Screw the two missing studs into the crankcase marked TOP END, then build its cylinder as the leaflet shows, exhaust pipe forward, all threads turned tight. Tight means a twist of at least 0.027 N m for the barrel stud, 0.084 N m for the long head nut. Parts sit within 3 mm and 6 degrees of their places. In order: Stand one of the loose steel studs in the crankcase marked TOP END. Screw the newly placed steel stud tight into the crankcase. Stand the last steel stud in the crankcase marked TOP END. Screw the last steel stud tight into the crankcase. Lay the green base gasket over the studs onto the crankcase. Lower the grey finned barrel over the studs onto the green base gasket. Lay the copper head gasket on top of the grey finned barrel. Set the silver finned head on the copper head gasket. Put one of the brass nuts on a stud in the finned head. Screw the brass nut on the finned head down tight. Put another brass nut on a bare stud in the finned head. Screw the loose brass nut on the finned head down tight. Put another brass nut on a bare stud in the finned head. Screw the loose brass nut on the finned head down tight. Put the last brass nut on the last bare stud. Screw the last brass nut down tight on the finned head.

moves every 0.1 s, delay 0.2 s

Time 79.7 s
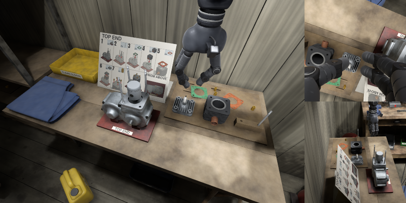C548 R536579345499600500400499499021t500477677i515521678m485521678e634465300

R561515497501469498500e541520468
R561515496501469498500e540521466
R561515496500469499500e537522465
R562516497500469499500e536523464
R562516497501469499500e534524464
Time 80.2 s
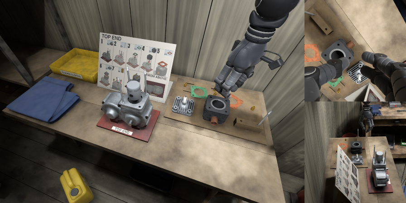C548 R569587344500600500416500446021t500477677i515521678m485521678e657475282

R561516497501469498500e531525466
R556514497501472498500e526523468
R550513498501475498500e522522472
R540513498501479498500e517519479
R528515498500484498500e513516487
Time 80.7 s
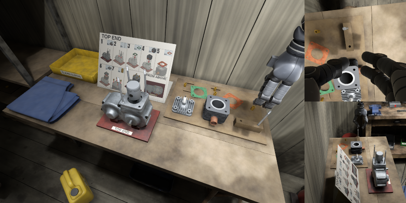C548 R601596342499600500456499410021t500477677i515522678m485521678e673487264

R514514499500490499500e507512496
R505512500500494499500e504508500
R500506500
hold
hold
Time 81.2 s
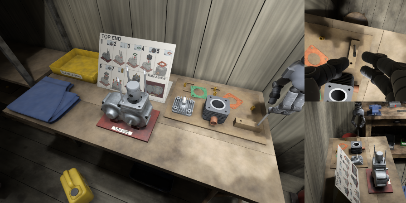C548 R614604342500600500481500402021t500477677i515522678m485521678e679494258

hold
hold
R499499501
R499499502
hold
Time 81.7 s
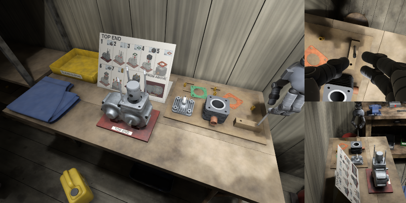C548 R615605342500600500481500402021t500477677i515522678m485521678e679494258

hold
hold
R497508499
R496518500
R497521500
R498517499
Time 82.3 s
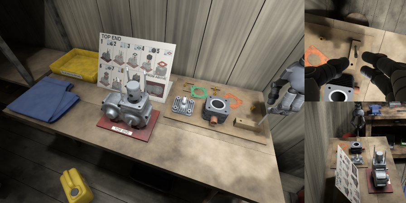C548 R614606343500600500481500402021t500477677i515522678m485521678e679495259

R498512498
R498507499
R499504500
R499502499
hold
